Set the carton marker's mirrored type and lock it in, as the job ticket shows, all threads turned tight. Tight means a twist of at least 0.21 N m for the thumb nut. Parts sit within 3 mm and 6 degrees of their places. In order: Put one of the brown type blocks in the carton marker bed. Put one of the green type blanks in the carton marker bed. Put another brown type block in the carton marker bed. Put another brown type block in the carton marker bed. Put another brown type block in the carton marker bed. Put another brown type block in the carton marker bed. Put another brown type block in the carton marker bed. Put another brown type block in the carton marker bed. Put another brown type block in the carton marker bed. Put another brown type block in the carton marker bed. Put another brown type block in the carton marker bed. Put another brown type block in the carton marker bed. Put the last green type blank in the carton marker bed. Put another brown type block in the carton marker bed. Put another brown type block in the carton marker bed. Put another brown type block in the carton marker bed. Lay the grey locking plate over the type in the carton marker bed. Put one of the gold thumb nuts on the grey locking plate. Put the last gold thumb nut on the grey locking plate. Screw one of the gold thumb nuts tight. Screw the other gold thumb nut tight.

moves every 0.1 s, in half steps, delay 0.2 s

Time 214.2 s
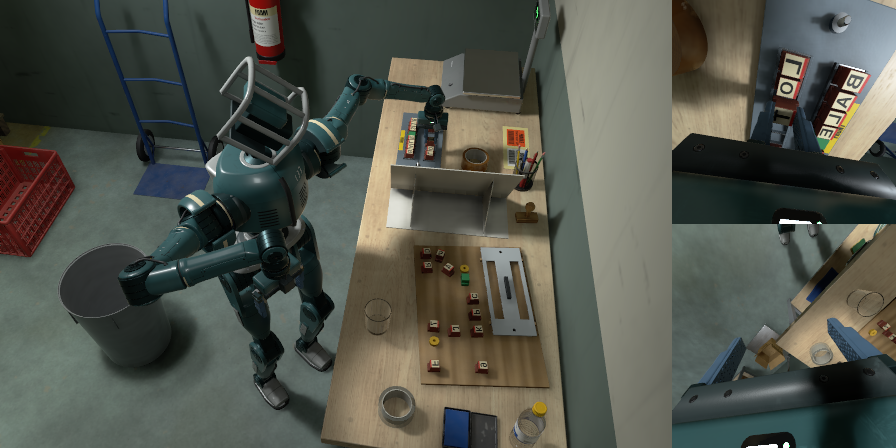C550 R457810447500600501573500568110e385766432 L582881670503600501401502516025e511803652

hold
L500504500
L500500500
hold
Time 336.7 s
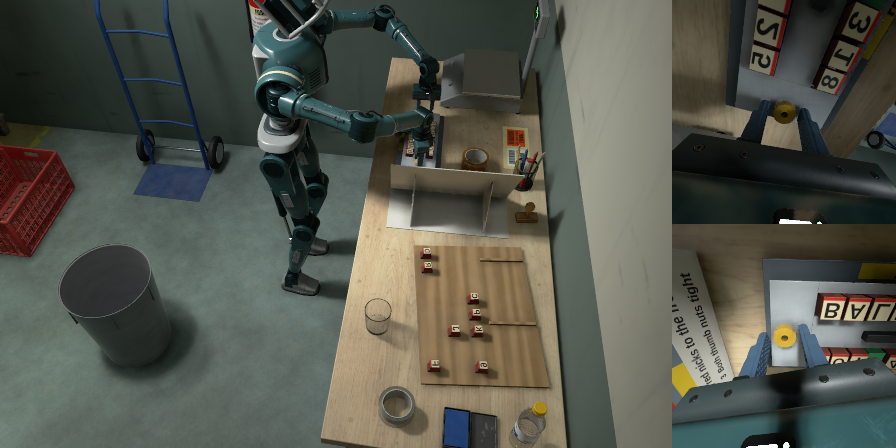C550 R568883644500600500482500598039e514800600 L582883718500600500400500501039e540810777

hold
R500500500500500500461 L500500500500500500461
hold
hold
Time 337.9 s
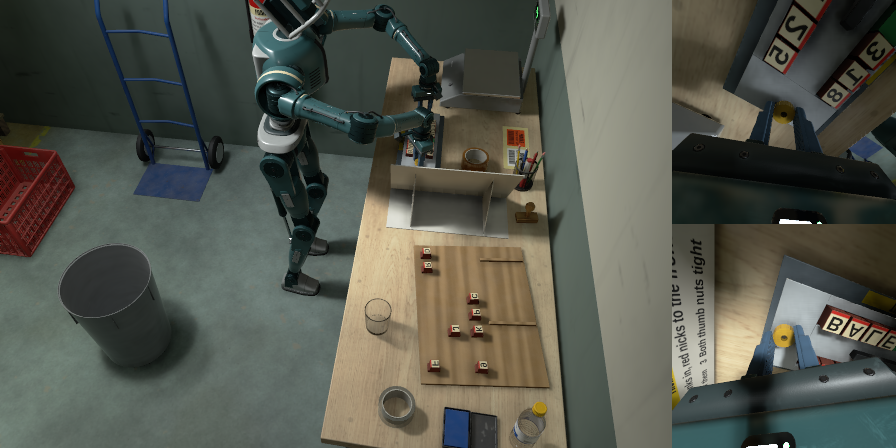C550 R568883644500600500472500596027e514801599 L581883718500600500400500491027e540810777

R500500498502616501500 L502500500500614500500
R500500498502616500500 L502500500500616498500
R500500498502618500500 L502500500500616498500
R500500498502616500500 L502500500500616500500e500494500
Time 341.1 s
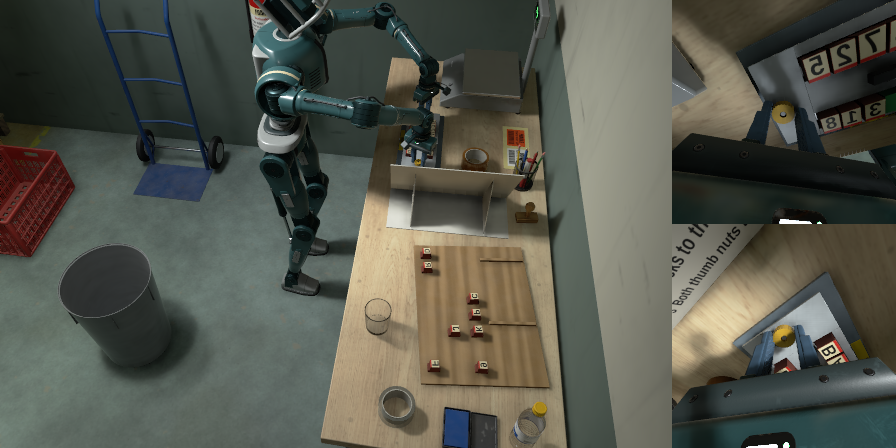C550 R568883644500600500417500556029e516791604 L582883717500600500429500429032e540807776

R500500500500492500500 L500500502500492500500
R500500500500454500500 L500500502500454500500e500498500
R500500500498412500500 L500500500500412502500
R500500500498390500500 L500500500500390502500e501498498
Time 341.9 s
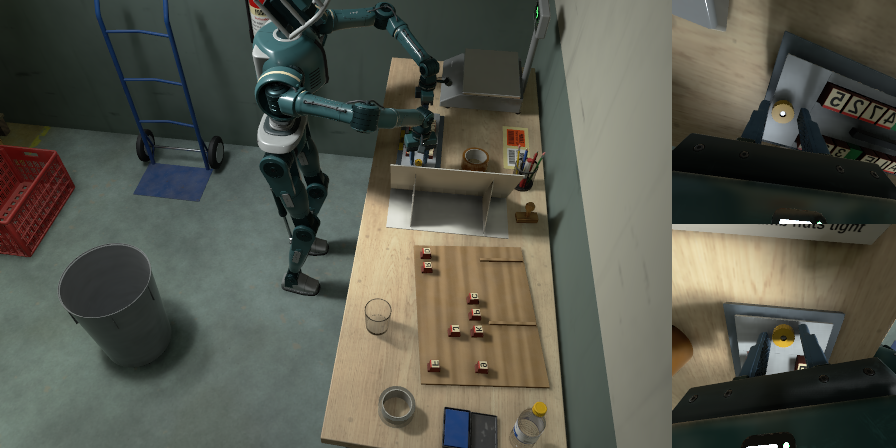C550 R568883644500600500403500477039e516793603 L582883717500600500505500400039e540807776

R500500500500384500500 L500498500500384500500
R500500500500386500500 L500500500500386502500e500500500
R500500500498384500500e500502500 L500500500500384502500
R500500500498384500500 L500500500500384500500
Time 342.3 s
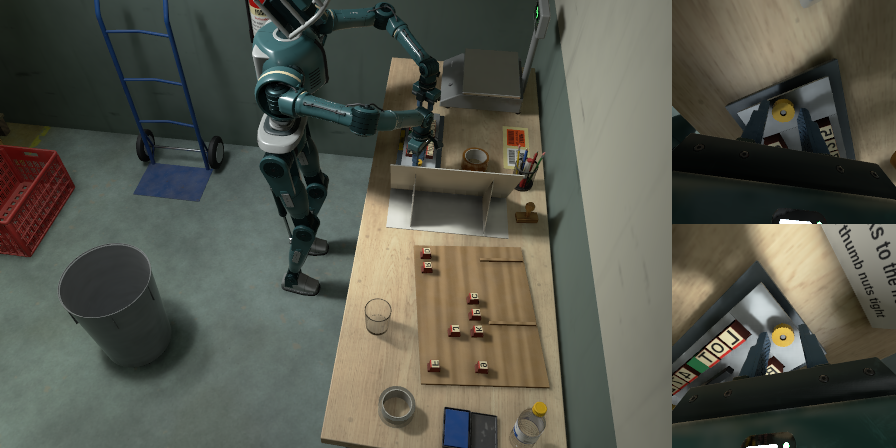C550 R567884644500600500451500413039e515795602 L581883718500600500577500436039e540808777

R500500500500384500500 L500500500500384500500
R500502500500386500500 L500502500500386500500
R500500500500384500500 L500500500500384500500e500504500
R500500500498384500500 L498500500500384502500
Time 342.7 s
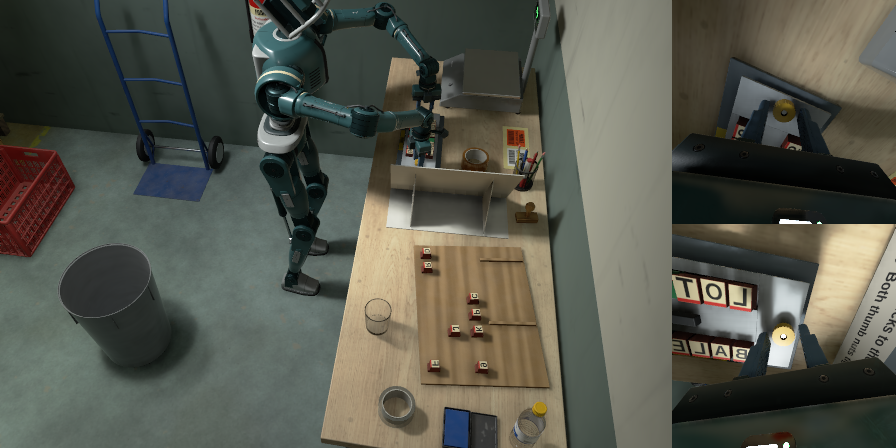C550 R567884644500600500531500405039e515797601 L582883718500600500599500513039e540808776

R500500500500386498500 L500500502500386502500e500498500
R500500500500386498500 L500502500500386500500
R500500500500386500500 L500500500500386500500
R500500500498384500500e500500502 L500500500500384500500e499498502
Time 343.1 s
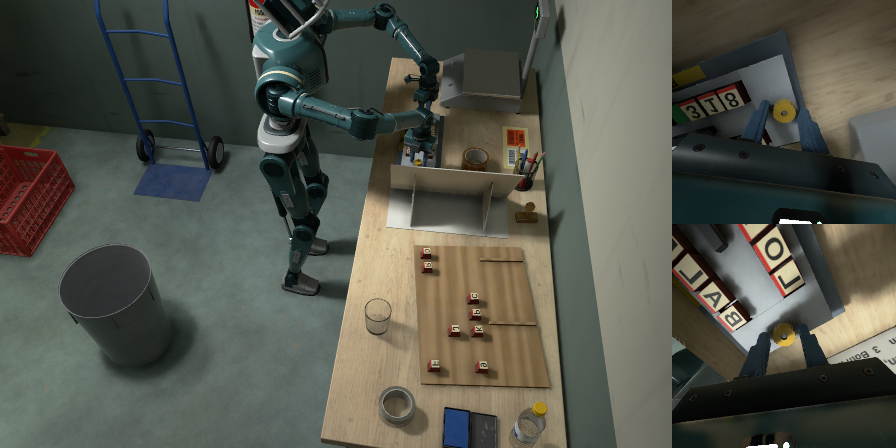C550 R568884644500600500591500459039e515798600 L582883718500600500557500582039e540808776

R500500500498384500500 L500500500500384500500
R500500500498384500500 L500500498500384500500
R500500500500384500500 L500500500498384500500
R500500500500386500500 L500500502498384500500e499498504
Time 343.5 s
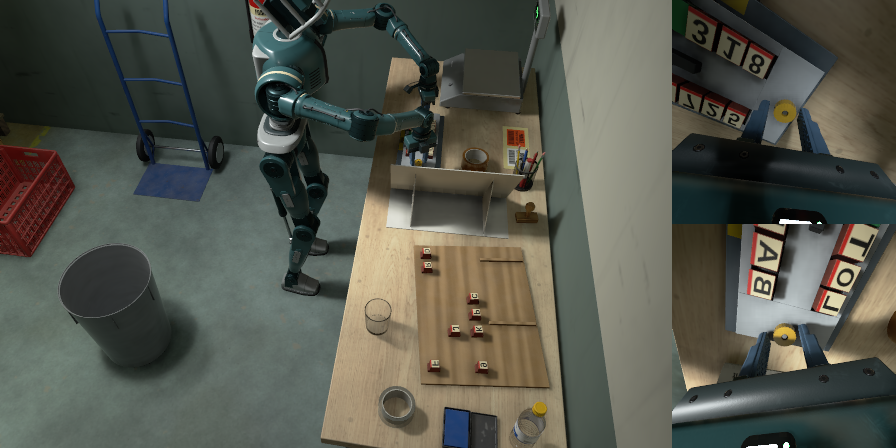C550 R568883644500600500596500530039e514799600 L582883718500600500489500599039e540808776

R500500500500384500500 L500500500500384500500
R500500500498386500500 L500498498500386502500
R500500500498386499500e500498500 L500500500500386502500
R500500500498384500500 L500500502500384500500
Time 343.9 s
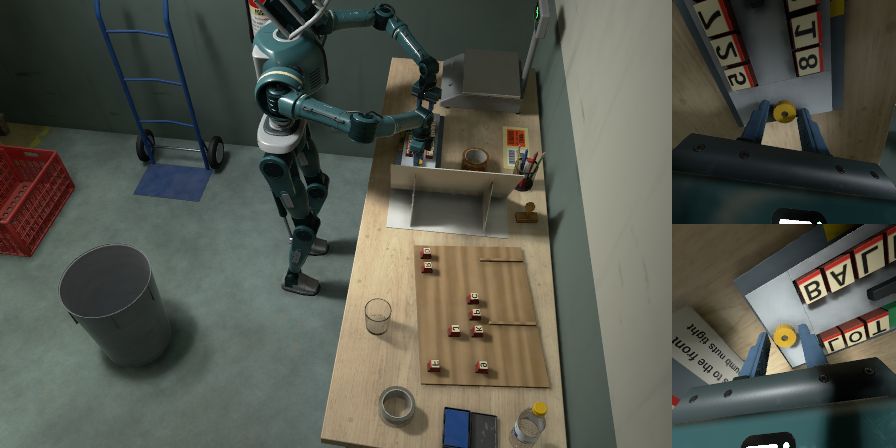C550 R567884644500600500542500591039e514801599 L582883718500600500419500558039e540809777

R500500500500392500500 L500500500500392500500
R500500500500432500500 L500500500500432500500e500498500
R500500498500472500500
R500500500 L500500500500496500500
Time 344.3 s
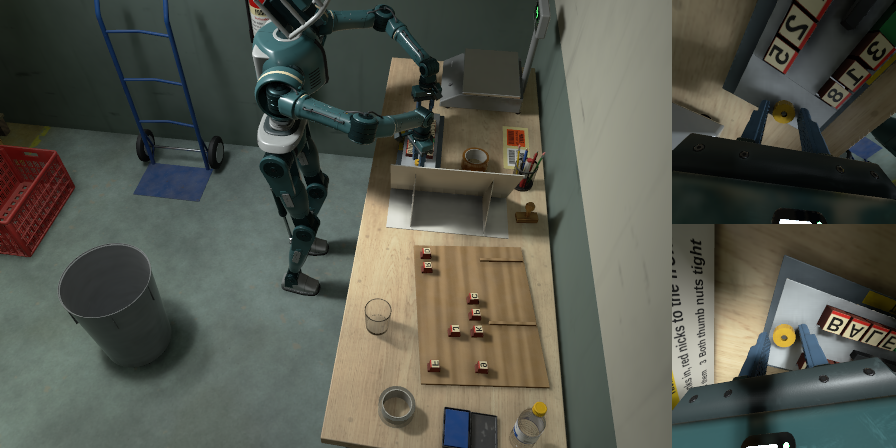C550 R568883644500600500458500591039e514801599 L582883718500600500403500475039e540810777

R500502500500500500461 L500502500500500500461
hold
hold
hold
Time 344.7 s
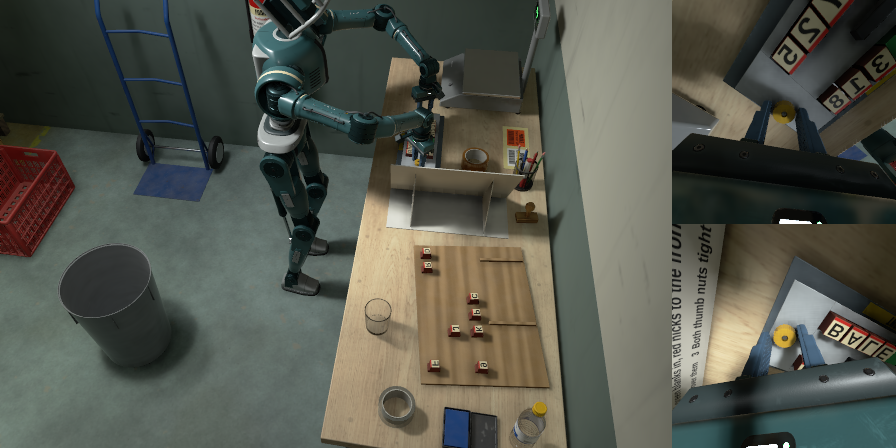C550 R568884644500600500453500588031e514801599 L582883718500600500405500470029e540810777

R500500500500508500500 L500500500500508500500
R500500500500546500500 L500500500500546500500
R500500500500588500500 L500500500500588500500
R500500500500612500500 L500500500500610498500e502494500
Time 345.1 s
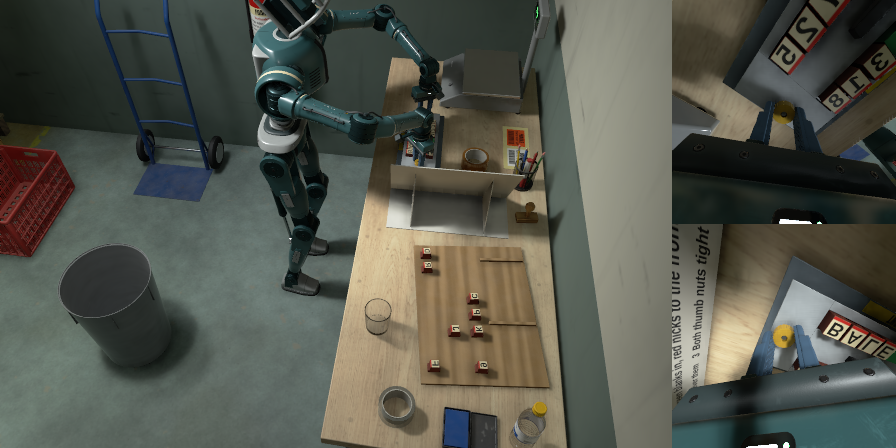C550 R568884644500600500457500590027e514801599 L581883718500600500403500475026e540810777

R500500498502616500500e502494501 L502500500500616498500
R500500498502616500500 L502500500500616498500
R500500498502616500500 L502500500500616498500
R500500498502616501500 L502500500500614498500
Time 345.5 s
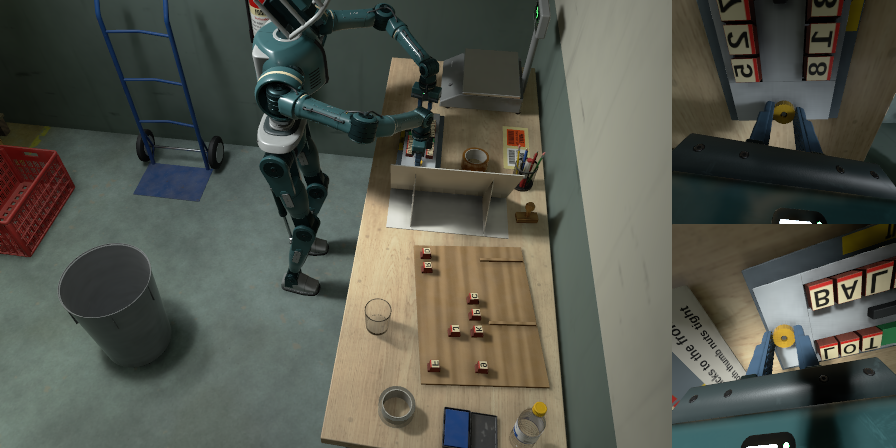C550 R567884644500600500533500594027e514801600 L581883718500600500414500551026e540809777

R500500498502616500500e500492502 L502500500500616498500e500498500
R499500496502614500500 L502500500500614498500
R499500496502616500500 L502500500500616498500
R499500496500616500500 L503500497500616498500e500496500
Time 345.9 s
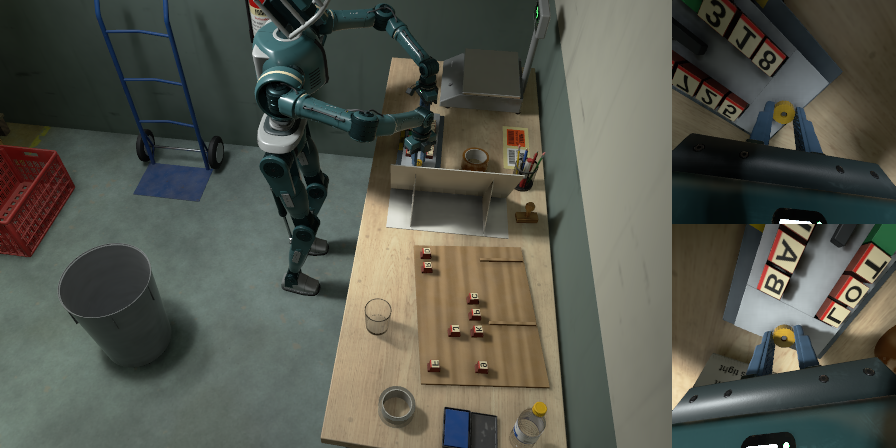C550 R568884644500600500592500539027e514800600 L581884718500600500479500598026e540809777

R499500496500614500500 L503500497498614500500
R499500496500616500500e500490502 L503500497498616500500
R497500497500616500500 L501500498498616499500
R497500497500616502500 L501500498498616499500e502492500
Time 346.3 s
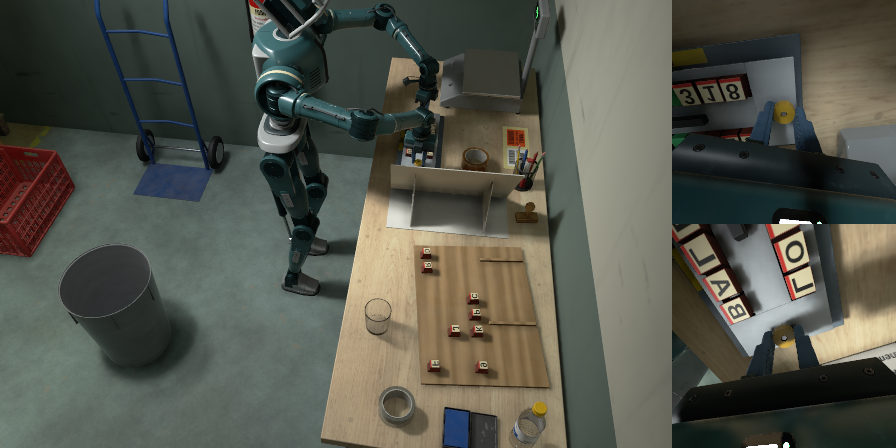C550 R568884644500600500591500459027e515799600 L581884718499600500557500582026e540809777

R497500497500614502500 L501500498500614498500
R497500497502616501500e500490502 L501500496500616498500
R497500497502618501500 L501500496500618498500
R497500497500616502500 L501500496498616499500
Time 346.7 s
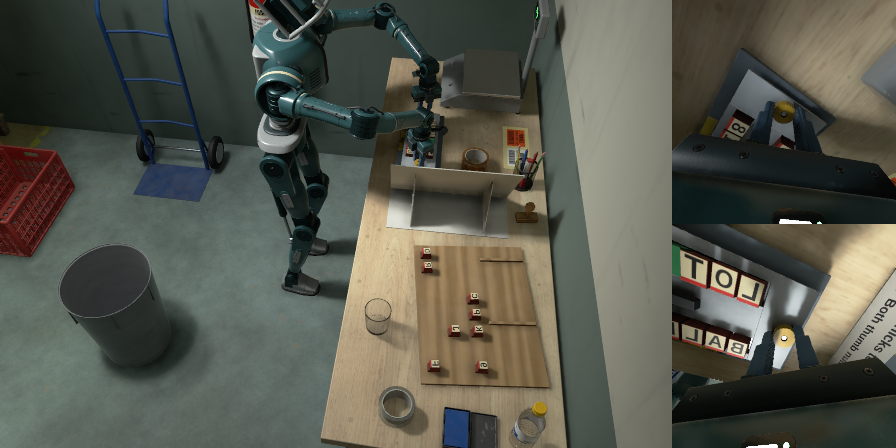C550 R568884644500600500542500409027e515798601 L581884718499600500597501524026e540808777

R498500499500616502500 L501500496498616499500
R496500499502614501500 L501500496498614499500e500496500
R498500499502614500500 L499500496500614498500
R498500499502616500500 L499500496498616499500
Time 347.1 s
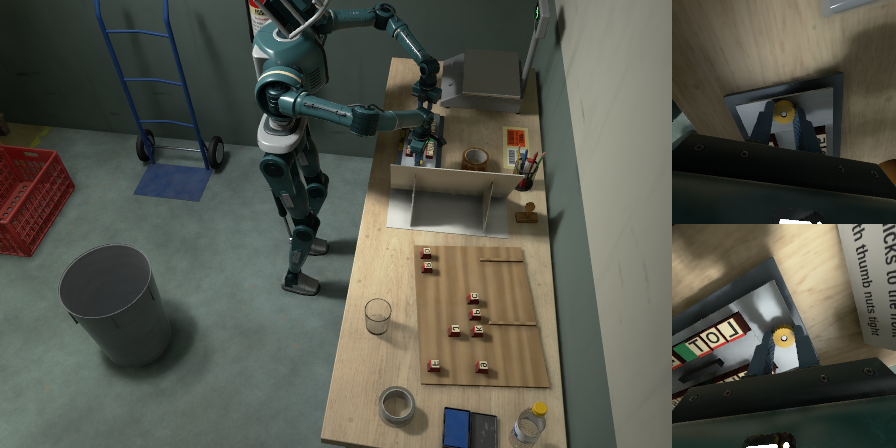C550 R568884644500600500451500413027e515796602 L582884718499600500576501435026e540808776

R498500499502616501500e501486504 L499500496498616499500e500498502
R498500499502614500500 L499500496498616499500
R498500499502614500500 L500500498498616499500
R498500500502616500500 L500500498498616500500
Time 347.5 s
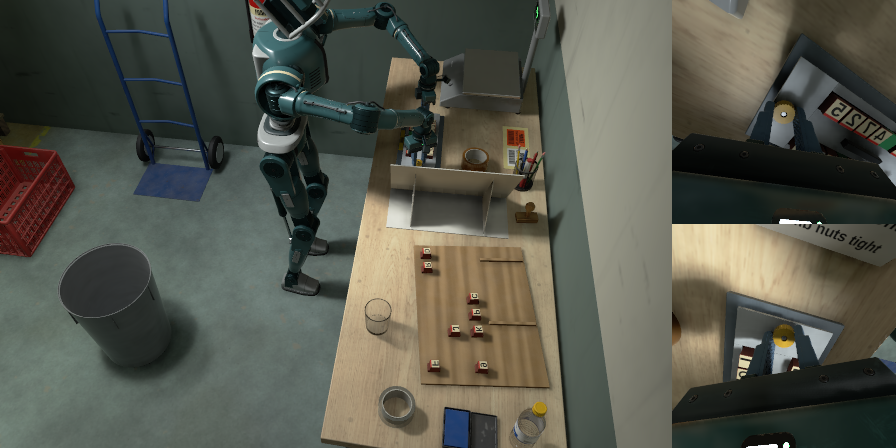C550 R568884644500600500403500477027e516794603 L582884718500600500504500400026e540807776

R498500500502610500500 L500500498500608500500e501496498
R500500498500570500500 L500500498500570500500
R500500498500528500500 L500500498500528500500
hold
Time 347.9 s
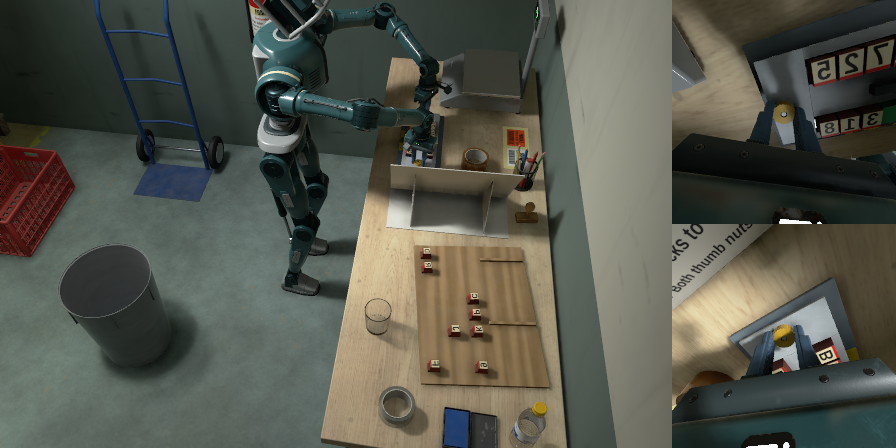C550 R568884644500600500411500546027e516792604 L582884718500600500438500421026e540807776

hold
R500500500500500500512 L500500498500500500513
hold
L500500500
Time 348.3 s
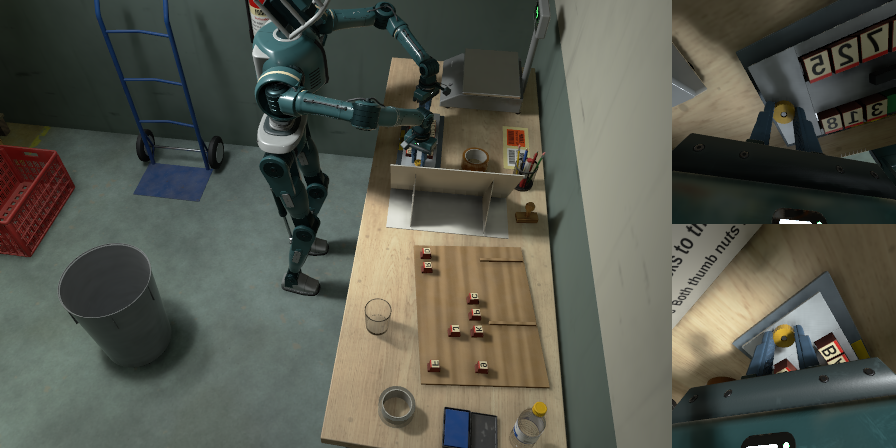C550 R568884644500600500417500556027e516792604 L582884718500600500429500429027e540807776

L500500502
R500500500500492500500 L500500502500492500500
R500500500500454500500 L500500502500454500500
R500500500500412500500 L500500500500412500500
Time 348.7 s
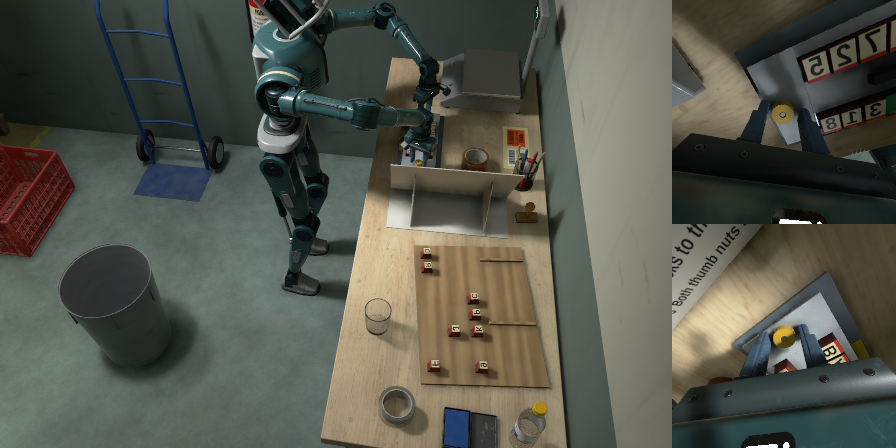C550 R568884644500600500417500556039e516792604 L582884717500600500429500429039e540807776

R500500500498388500500 L500500500500390500500e500500500
R500500500498386500500 L500500500500386500500
R500500500500386500500 L500500500500384500500
R500500500500386500500e500504498 L500500500500384500500e500500500
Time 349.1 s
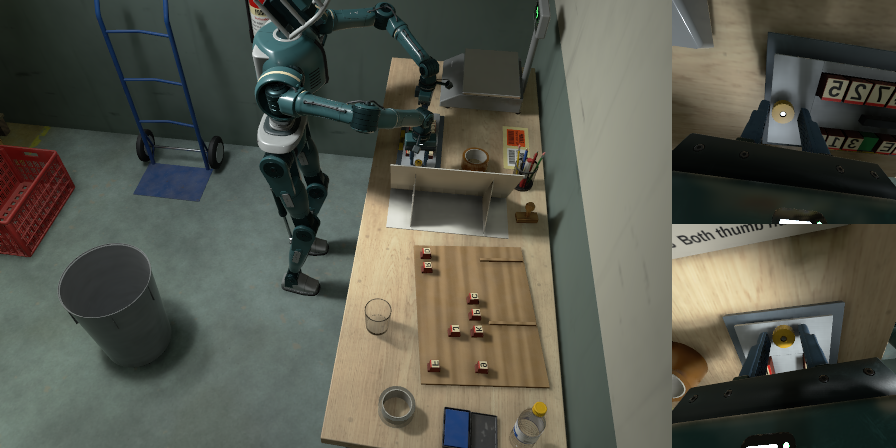C550 R568884644500600500400500497039e516793603 L582884718500600500484500401039e540808776

R500500500500384498500 L500500500500386500500
R500500502500384498500 L500500500500386500500
R500500500498386500500 L500500500500386502500e500496500
R500500500498386500500 L500500500498384500500
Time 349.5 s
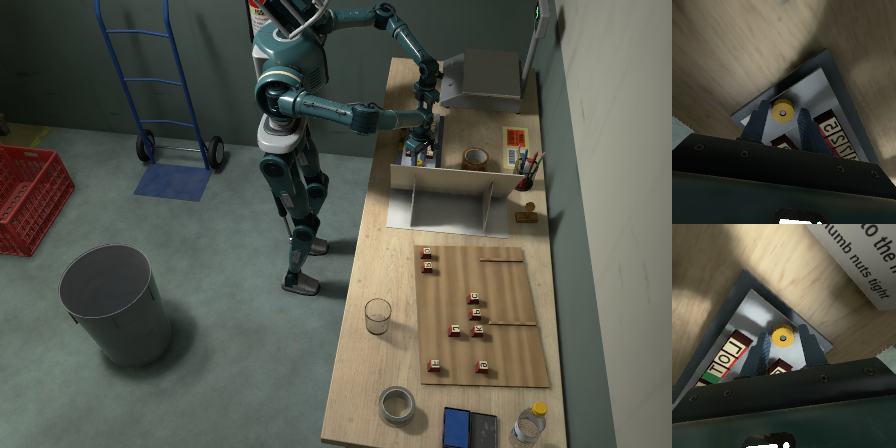C550 R568884644500600500435500424039e515795602 L581884718500600500562500421039e540808776

R500500500500386500500 L502500500500384500500
R500500500500384500500 L500500500500384502500
R500500500498384500500e498502499 L500500500500386502500e500502498
R500500500498384499500 L500500500500384500500
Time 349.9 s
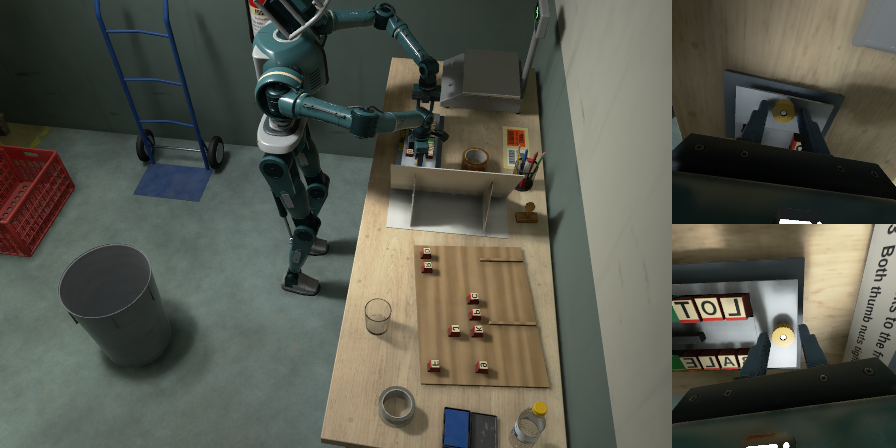C550 R568884644500600500511500401039e515797601 L582884718500600500600500493039e540808777

R500500500500384498500 L500500500500384500500e500498500
R500500500500386500500 L498500500500386500500
R500500500500386500500 L500500500500386500500
R500500500498384500500 L500500500500384502500e500498500
